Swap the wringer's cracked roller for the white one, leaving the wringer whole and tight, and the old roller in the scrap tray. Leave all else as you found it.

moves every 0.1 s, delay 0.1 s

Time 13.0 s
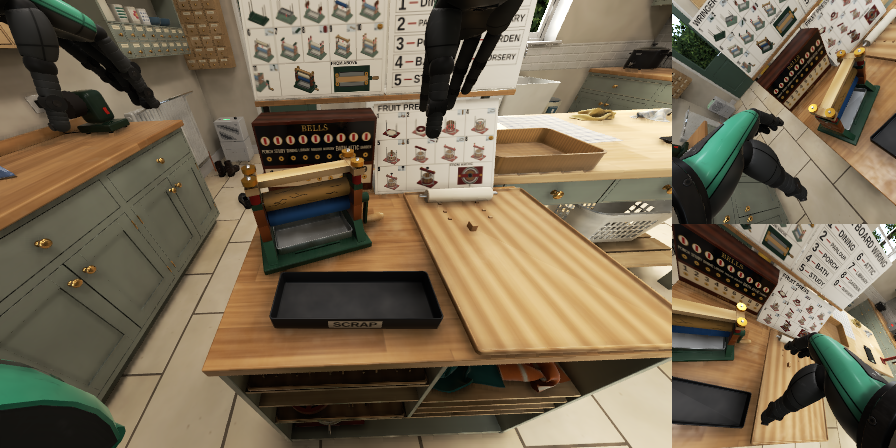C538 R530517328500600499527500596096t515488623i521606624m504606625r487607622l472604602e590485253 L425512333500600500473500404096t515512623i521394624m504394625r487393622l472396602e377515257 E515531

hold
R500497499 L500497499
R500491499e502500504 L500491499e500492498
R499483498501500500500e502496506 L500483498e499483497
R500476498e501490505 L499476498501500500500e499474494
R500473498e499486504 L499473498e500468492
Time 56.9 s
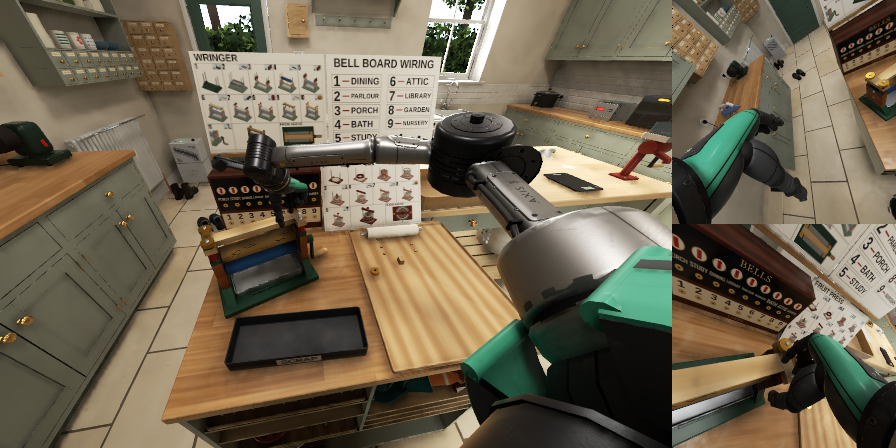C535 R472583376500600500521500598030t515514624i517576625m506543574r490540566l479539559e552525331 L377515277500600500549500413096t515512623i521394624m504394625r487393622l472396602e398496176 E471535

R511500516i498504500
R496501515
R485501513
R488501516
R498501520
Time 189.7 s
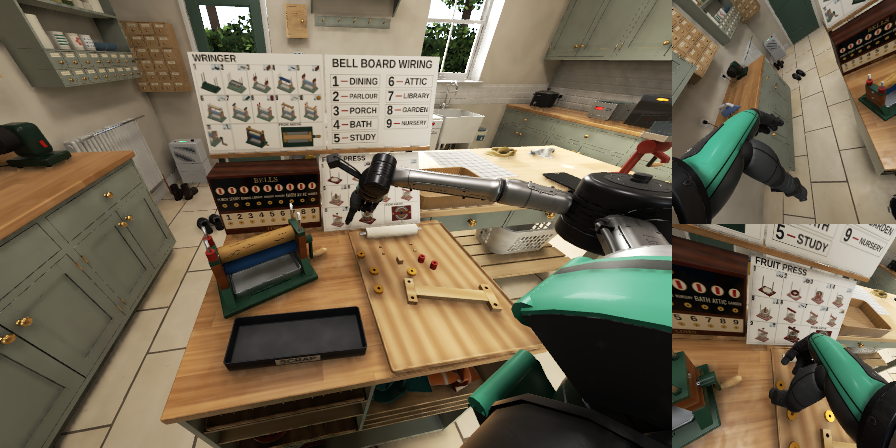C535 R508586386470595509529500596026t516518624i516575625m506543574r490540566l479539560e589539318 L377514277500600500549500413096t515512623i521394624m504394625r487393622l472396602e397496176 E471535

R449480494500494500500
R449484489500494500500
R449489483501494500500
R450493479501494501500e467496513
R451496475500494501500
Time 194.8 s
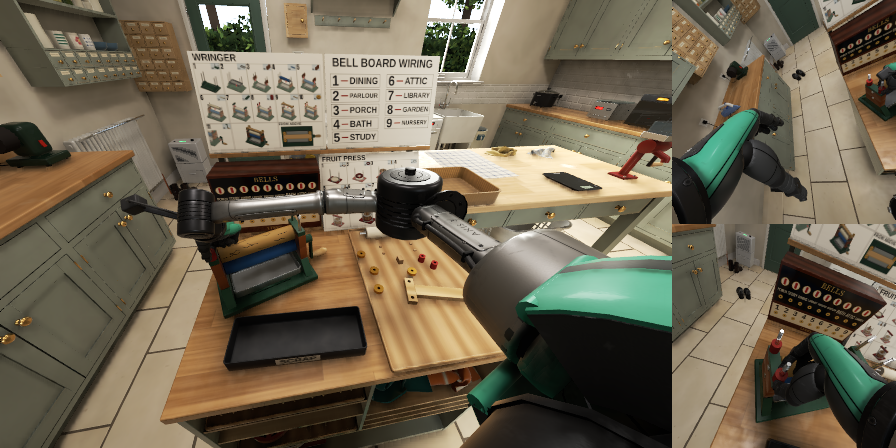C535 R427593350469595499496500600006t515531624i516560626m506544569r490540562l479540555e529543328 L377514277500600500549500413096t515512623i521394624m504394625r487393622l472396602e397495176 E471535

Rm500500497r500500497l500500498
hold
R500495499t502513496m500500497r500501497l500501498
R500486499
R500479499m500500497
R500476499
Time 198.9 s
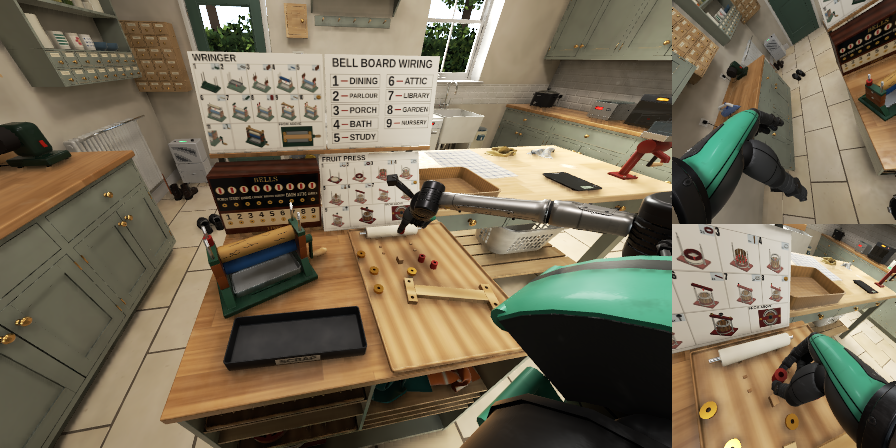C535 R561609395477595520565500576007t516530624i516559625m506545563r490543556l478542551e607538301 L377514277500600500549500413096t515512623i521394624m504394625r487393622l472396602e397495176 E471535

R548525505500508500500
R546524505500507500500
R544522505500507500500
R538523504500507500500
R529525504500505500500
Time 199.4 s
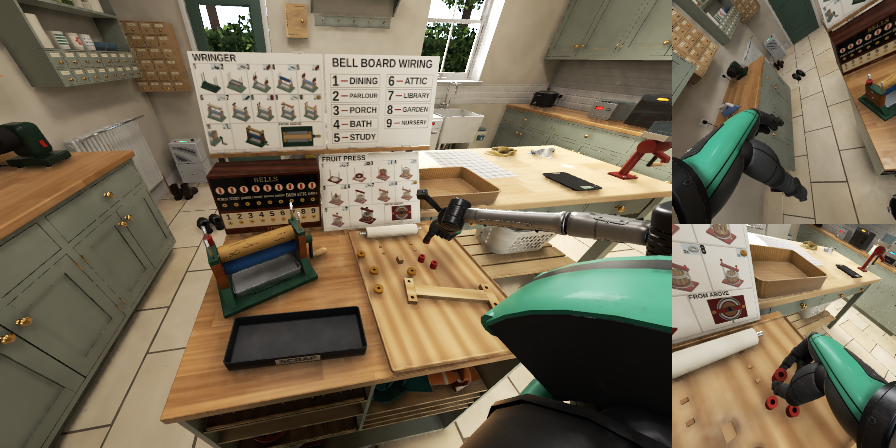C535 R586621398479595523575500567007t516530624i516559625m506545563r490543556l478542551e608539300 L377514277500600500549500413096t515512623i521394624m504394625r487393622l472396602e397495176 E471535

R518526502500503500500
R509524501
R502520500
R500515500
R500509500
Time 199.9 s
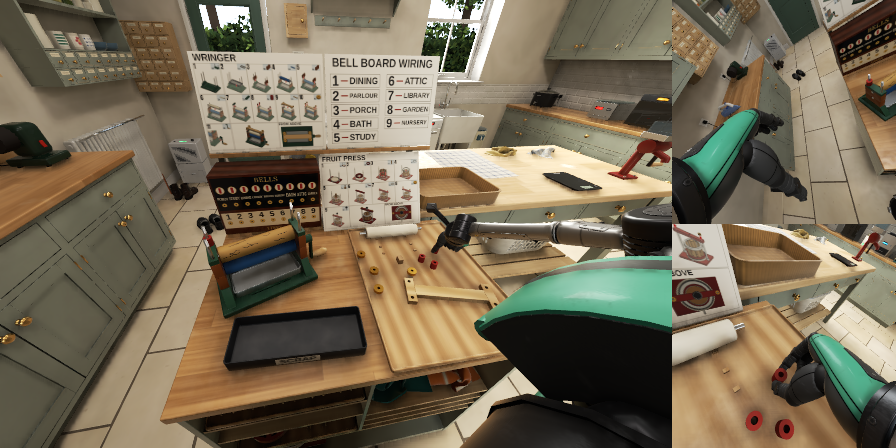C535 R593634398480595524577500564007t516530624i516559625m506545563r490543556l478542551e605542303 L377514277500600500549500413096t515512623i521394624m504394625r487393622l472396602e397495176 E471535

R500504500
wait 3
Rt500507498i501493498
Rt500501500i500500501
Rt500499500i500501500
Rt500498500i500501500
Rt500498500i500502499
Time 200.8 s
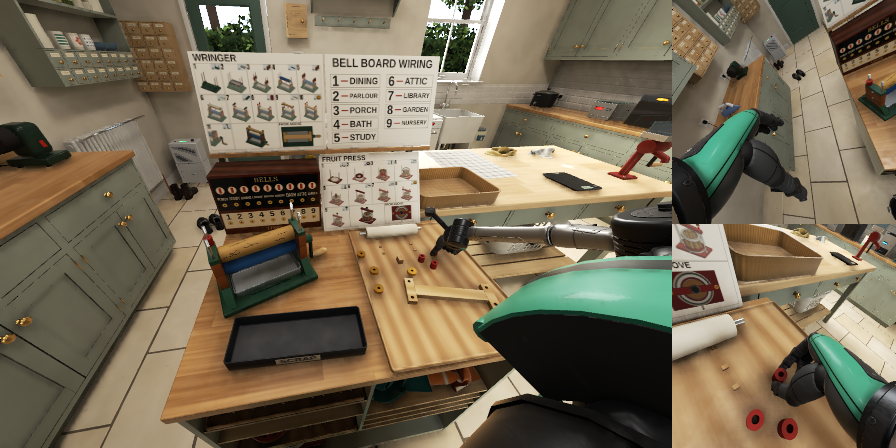C535 R593635399480595524577500564010t516528624i516561626m506545563r490543556l478542551e605543303 L377514277500600500549500413096t515512623i521394624m504394625r487393622l472396602e397495176 E471535

R500500500t500497500
Rt499492500i499512499m500499504r500499504l500499503
Rt499489500i499514500
Rt499493500m500499508r500498507l501498506
Ri500505500m500499507
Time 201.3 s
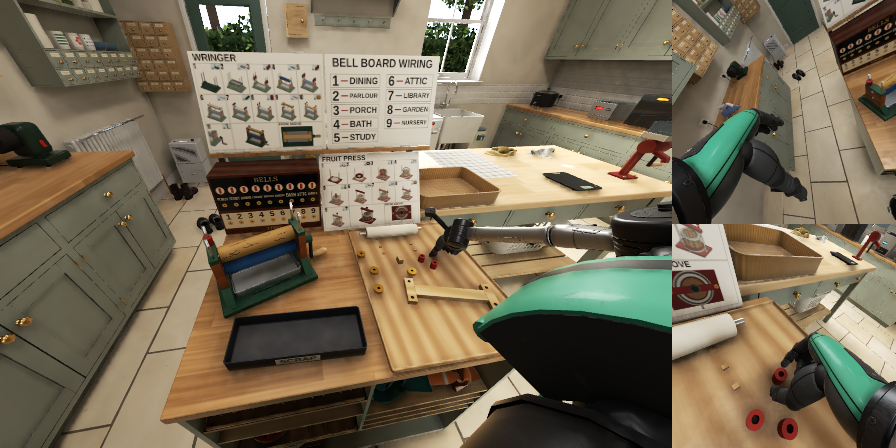C535 R593635398480595524577500564024t515519624i515573625m506544566r490542559l478541554e605543303 L377514277500600500549500413096t515512623i521394624m504394625r487393622l472396602e397495176 E471535

Rm500500506r500500503l500500503
Rm500500504r500500502l500500502
Rr500500502l500500502
hold
R500491500
R499477500r500499501
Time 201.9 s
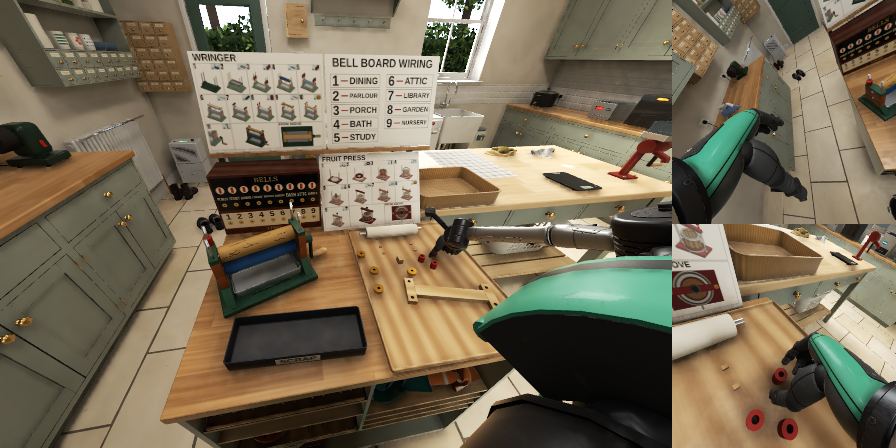C535 R593635398480595524577500564027t515518624i515575625m506543574r490541565l479540559e606542303 L377514277500600500549500413096t515512623i521394624m504394625r487393622l472396602e397495176 E471535

R493469500500499500500
R484471499500496500500
R473475500500492500500
R464478501500490500500
R455479501500488500500
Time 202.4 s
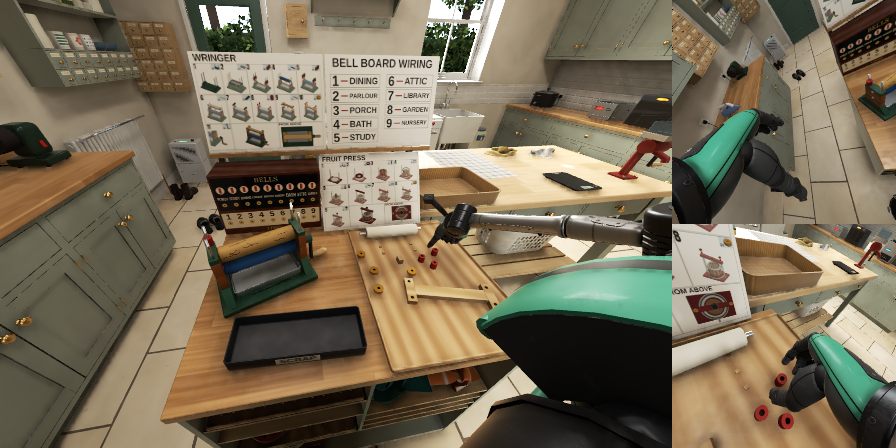C535 R584621399479595522572500569027t515518624i515575625m506543574r490540566l479540559e608539300 L377514277500600500549500413096t515512623i521394624m504394625r487393622l472396602e397495176 E471535

R451478501500487500500
R449478501500486500500
R449477501500486500500
R449477500500486500500
R449477500500486500500e490500514
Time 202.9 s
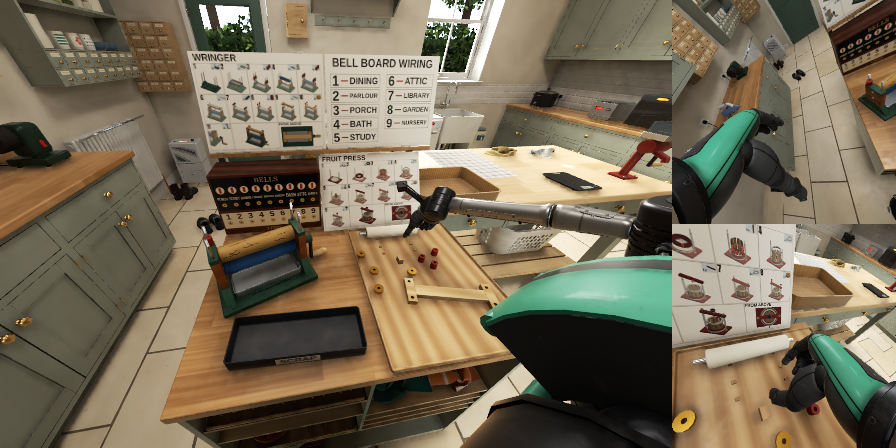C535 R558610399474595517553500585027t515518624i515575625m506543574r490540566l479540559e605540304 L377514277500600500549500413096t515512623i521394624m504394625r487393622l472396602e397495176 E471535

R449477501500487500500e487498516
R449476501500487500500
R449478500500486500500
R449478501500486500500
R449477501500487501500
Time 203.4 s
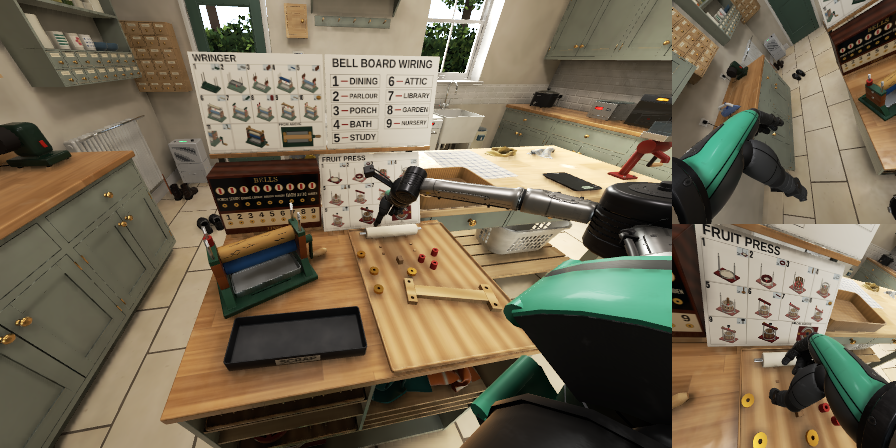C535 R534599399472595510533500594027t515518624i515575625m506543574r490540566l479540559e599539310 L377514277500600500549500413096t515512623i521394624m504394625r487393622l472396602e397496176 E471535

R449477501500487501500
R449477501500486500500
R449477501500486500500
R448477500500486500500
R448478498500486500500e471494516
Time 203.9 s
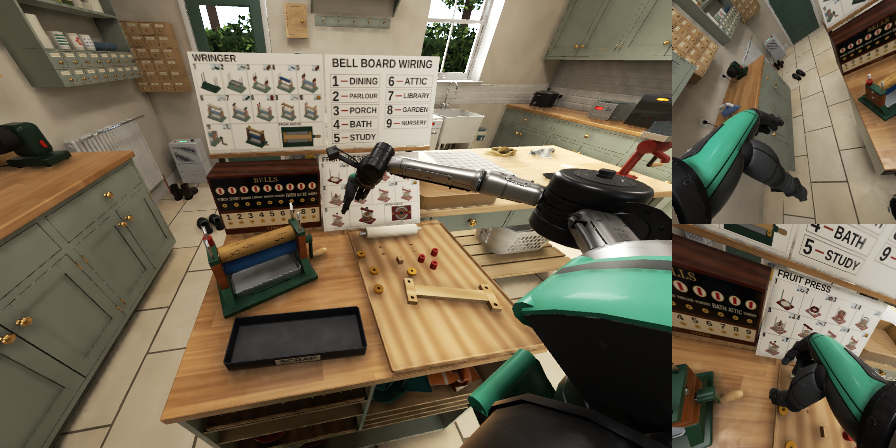C535 R504586399469595502506500600027t515518624i515575625m506543574r490540566l479540559e583539322 L377514277500600500549500413096t515512623i521394624m504394625r487393622l472396602e397496176 E471535

R448481495500486500500e469494515
R448484491501486500500e468495514
R448488485501486501500
R449493480500486501500
R449495477500487500500
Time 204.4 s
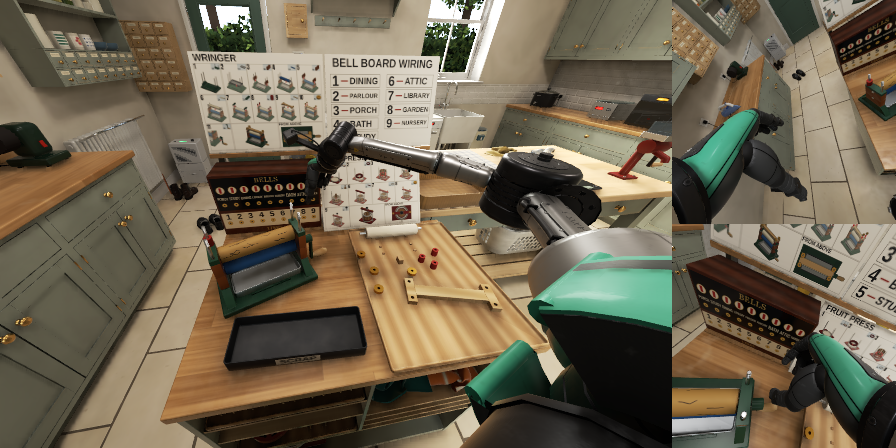C535 R476578394470595494480500598027t515518624i515575625m506543574r490540566l479540559e567537329 L378514277500600500549500413096t515512623i521394624m504394625r487393622l472396602e397495176 E471535

R451498474500487500500
R451499473500487500500
R452500473500487501500
R451500472500486501500
R452500472500486500500
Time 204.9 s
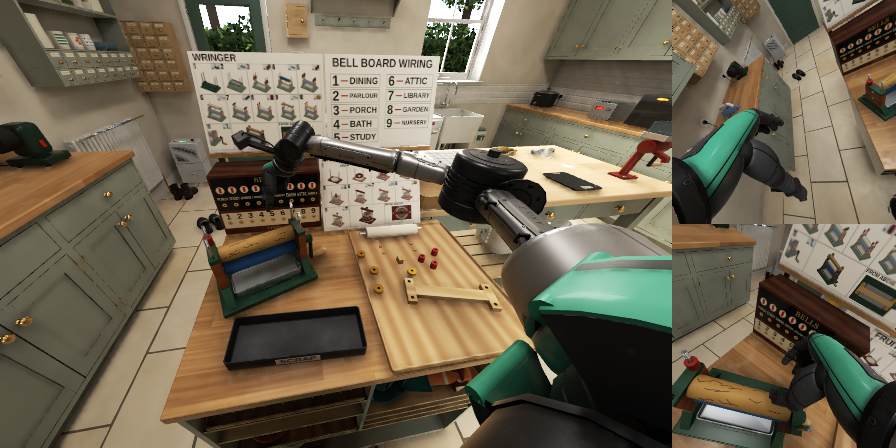C535 R450577380472595487457500590027t515518624i515575625m506543574r490540566l479540559e551537331 L378514277500600500549500413096t515512623i521394624m504394625r487393622l472396602e397495176 E471535

R452499472500487500500
R453499473501487500500
R458500476501488501500
R466500481500491501500
R476502486500494500500
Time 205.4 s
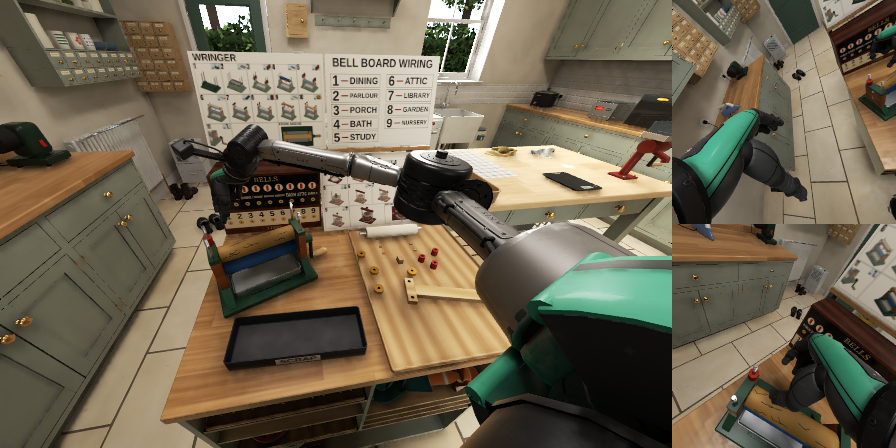C535 R426577366476595481437500578027t515518624i515575625m506543574r490540566l479540559e533538330 L378514277500600500549500413096t515512623i521394624m504394625r487393622l472396602e397495176 E471535

R485505491500496500500
R492506495
R497503498500499501500
hold
hold
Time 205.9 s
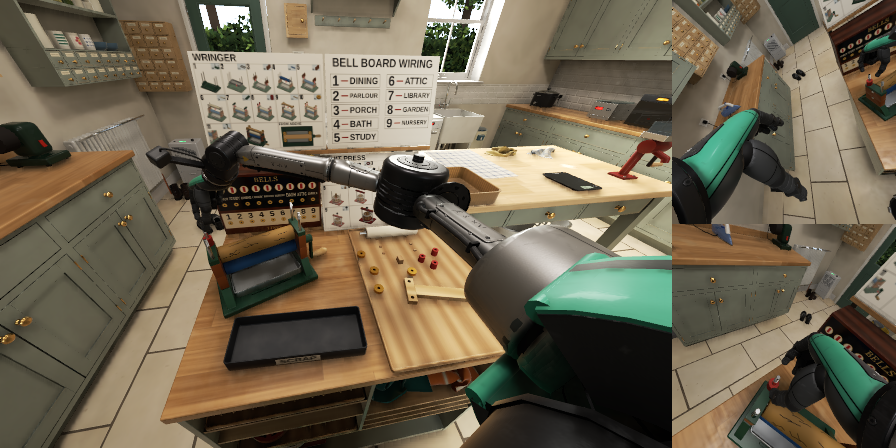C535 R420579363477595479433500574027t515518624i515575625m506543574r490540566l479540559e529539329 L378514277500600500549500413096t515512623i521394624m504394625r487393622l472396602e397495176 E471535

hold
hold
R500511500
R500522501
R500528501
R500526500
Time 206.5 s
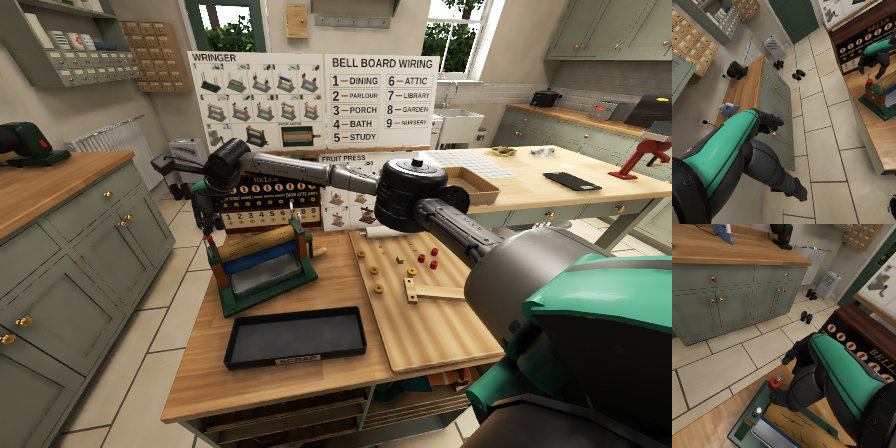C535 R420585363477595479433500574027t515518624i515575625m506543574r490540566l479540559e529542329 L377514277500600500549500413096t515512623i521394624m504394625r487393622l472396602e397495176 E471535

R500522499
R500515500
R500508500
hold
hold
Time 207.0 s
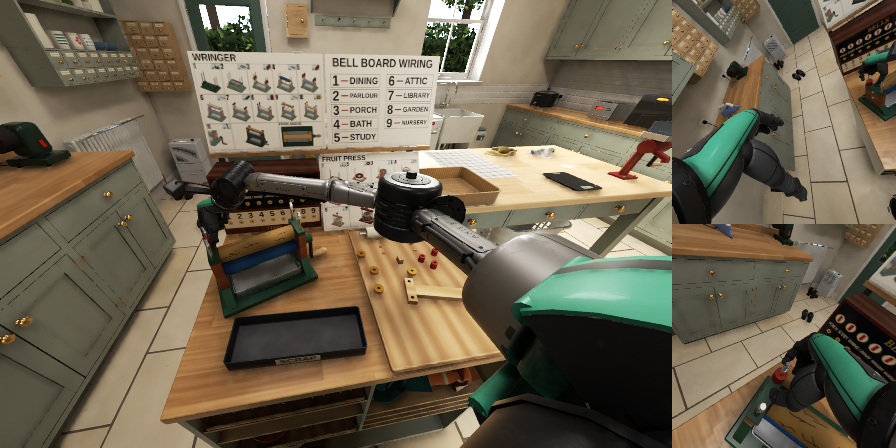C535 R420593363477595479433500574027t515518624i515575625m506543574r490540566l479540559e529545328 L378514277500600500549500413096t515512623i521394624m504394625r487393622l472396602e397495176 E471535

hold
Rt500505500i500496500
hold
Rt500505500i500496500
Rt500504500i500496500
Rt500504500i500496500
Rt500504500i500496500
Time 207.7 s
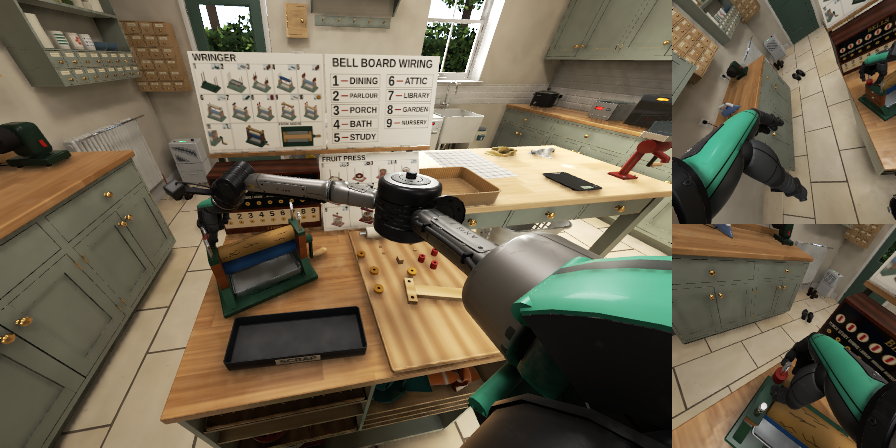C535 R420593363477595479433500574018t515524624i515570625m506543574r490540566l479540559e529545328 L378514277500600500549500413096t515512623i521394624m504394625r487393622l472396602e397495176 E471535

Rt500504500i500495500
Rt500504500
Rt500505500i500495500
Rt500504500i500495500
Rt500504500i500495500
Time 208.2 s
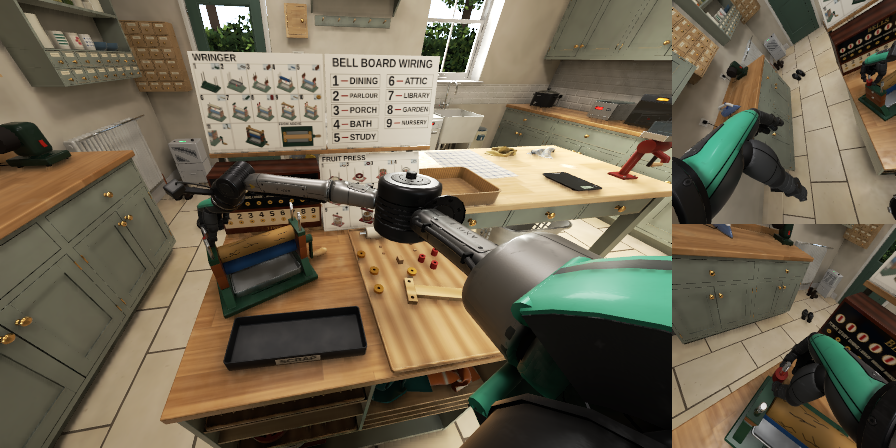C535 R420593363477595479433500574009t515530625i515564625m506543574r490540566l479540559e529545328 L378514277500600500549500413096t515512623i521394624m504394625r487393622l472396602e397495176 E471535

Rt500501500i500499500
Rt500506498i501495498m500500499
Rt501511496i502490496m500500497r500500497l500500498
Rt501515495i502486495
Rm500500497r500500497l501500497
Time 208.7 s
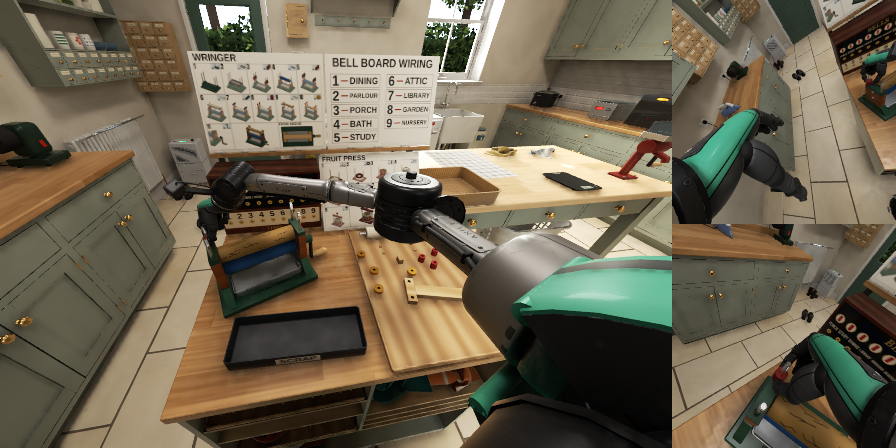C535 R420593363477595479433500574006t515532624i516562625m506543573r490540564l478540558e529545328 L378514277500600500549500413096t515512623i521394624m504394625r487393622l472396602e397495176 E471535

Rt501513496m500500497r500500497
Rm500500497r500500497l501501498
Rm500500497r500500497l500501498
hold
Rm500500497r500501497l500500498
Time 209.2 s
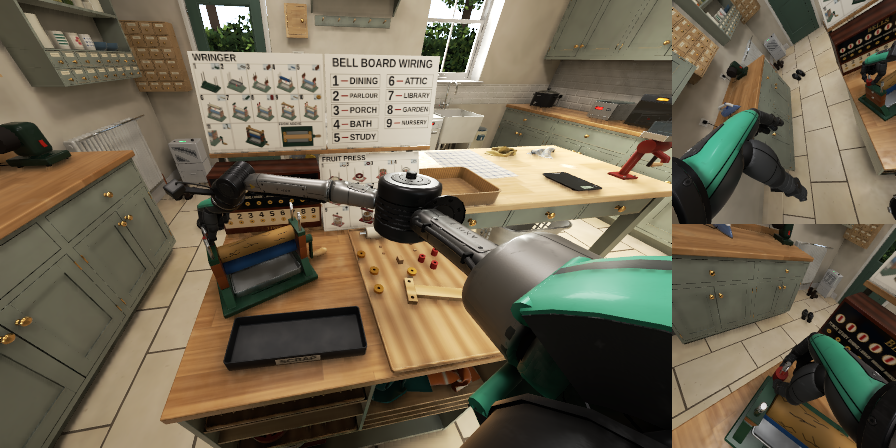C535 R420593363477595479433500574005t515532624i515562625m507544568r490540560l479541555e529545328 L378514277500600500549500413096t515512623i521394624m504394625r487393622l472396602e397495176 E471535

R500495500
R500486500m500500497r500501498l500501498
R500479500
R500476500m500501498r499501498l500501498
R500477500
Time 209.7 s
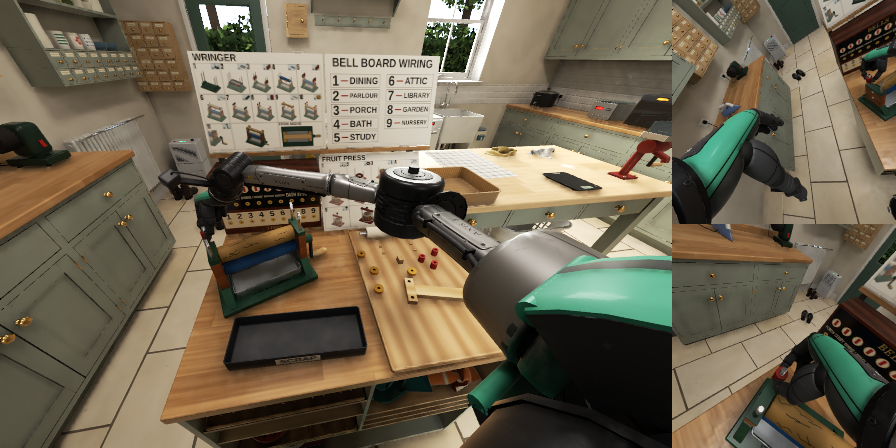C535 R420586363477595479433500574006t515532624i515562625m507544564r490541557l478542552e529542329 L377514277500600500549500413096t515512623i521394624m504394625r487393622l472396602e397495176 E471535

R500477500
R501477500m500501499r500502499
R501475500
R504478502500501499500
R510485505500502499500
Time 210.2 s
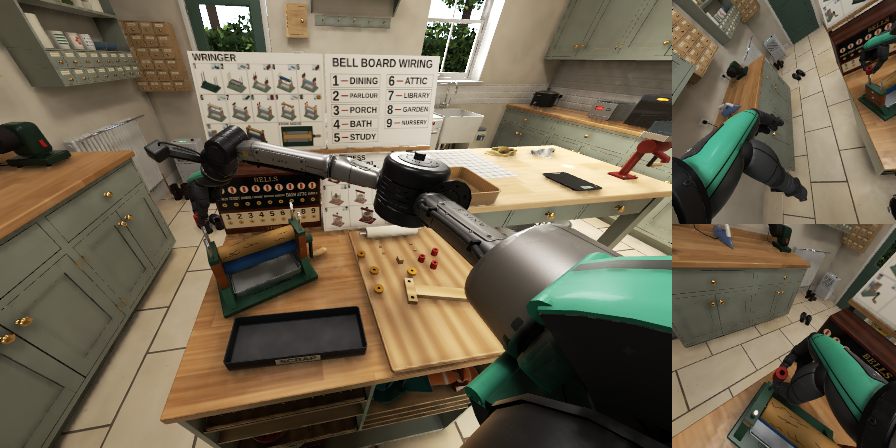C535 R420574363477595480433500574006t515532624i515562625m507545563r490543555l478542551e529537329 L378514277500600500549500413096t515512623i521394624m504394625r487393622l472396602e397495176 E471535

R519492510500505500500
R528497516500508500500
R537500521500510500500
R544500525500512500500
R548500527499513500500
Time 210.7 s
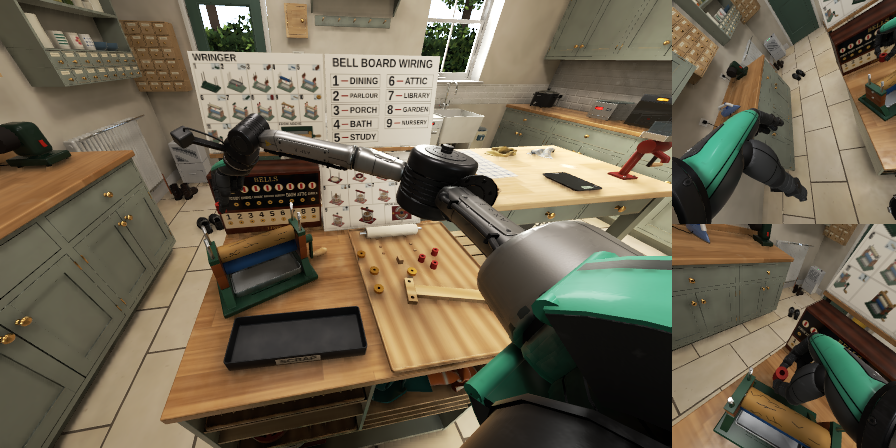C535 R436572372474595484445500584006t515532624i515562625m507545563r490543555l478542551e542536331 L377514277500600500549500413096t515512623i521394624m504394625r487393622l472396602e397495176 E471535

R549499528500513500500
R549499528500513500500
R549500527500513500500
R549500527499513500500e530496496
R549500527500513499500
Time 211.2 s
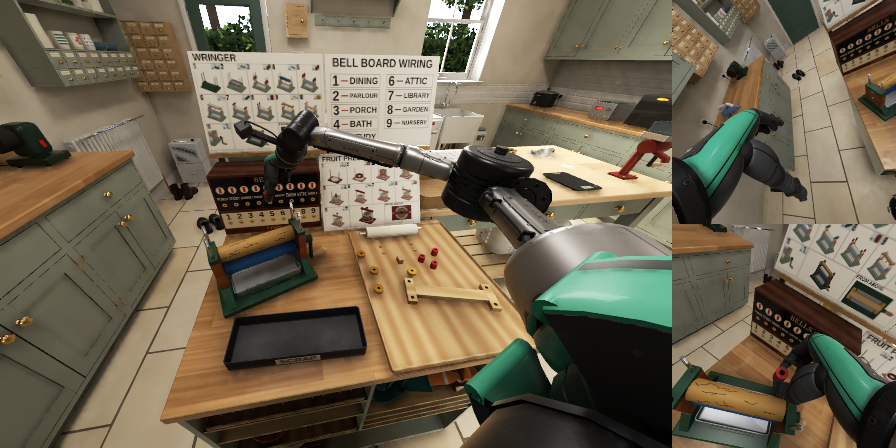C535 R462572387471595490467500594006t515532624i515562625m507545563r490543555l478542551e561535330 L377514277500600500549500413096t515512623i521394624m504394625r487393622l472396602e397496176 E471535

R549501526500513499500
R550505524500512500500
R550508521500513500500
R551513518500514500500
R551517514500514500500
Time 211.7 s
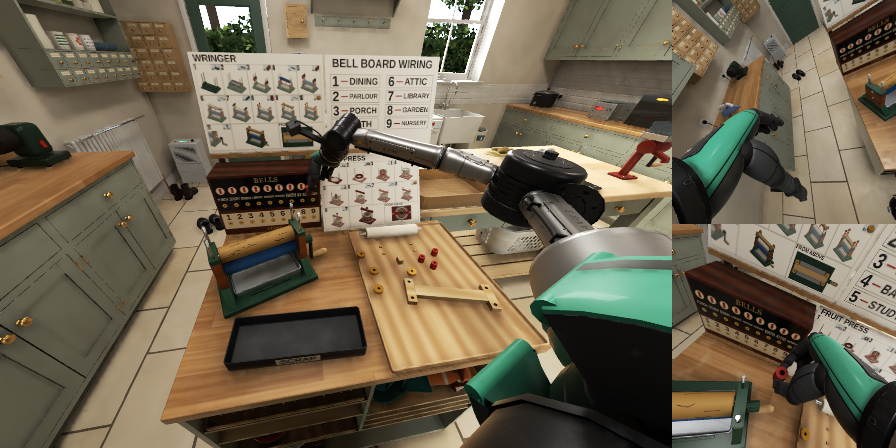C535 R485575399469595497488500599006t515532624i515562625m507545563r490543555l478542551e572536327 L377514277500600500549500413096t515512623i521394624m504394625r487393622l472396602e397496176 E471535

R551520511500514500500
R550522508500514499500
R550524507500514499500
R550524507500513500500
R550524508500513500500
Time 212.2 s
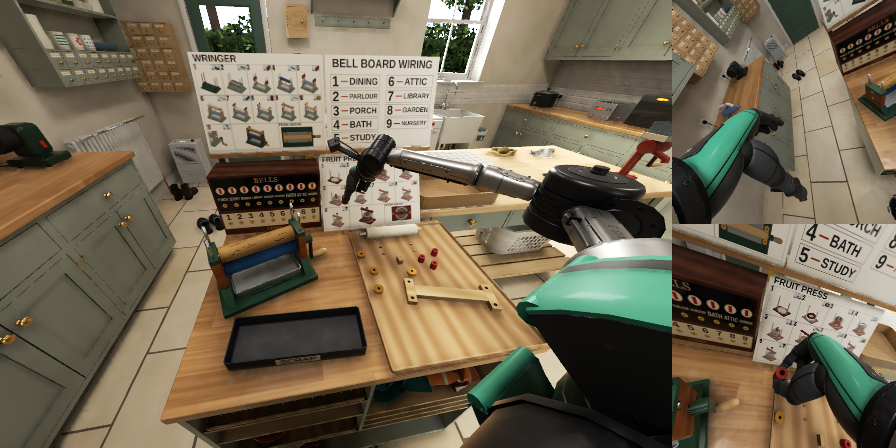C535 R515588405470595505516500599006t515532624i515562625m507545563r490543555l478542551e589539319 L377514277500600500549500413096t515512623i521394624m504394625r487393622l472396602e397496176 E471535

R550524508500513500500
R549524507500513500500
R549524507500513500500
R550523508500514500500
R550523508500514500500
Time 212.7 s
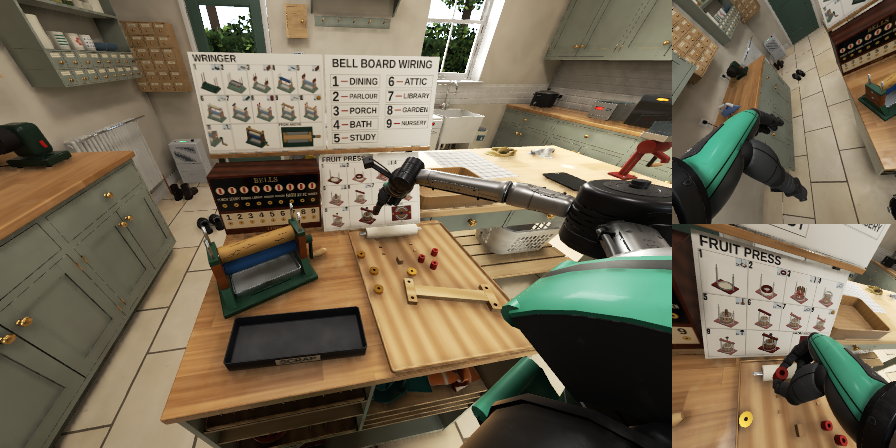C535 R541600409472595512539500592006t515532624i515562625m507545563r490543555l478542551e597541312 L377514277500600500549500413096t515512623i521394624m504394625r487393622l472396602e397496176 E471535

R550523507500513500500
R549524507500513500500
R550524507500514499500
R549524507500514499500
R549524508500513500500
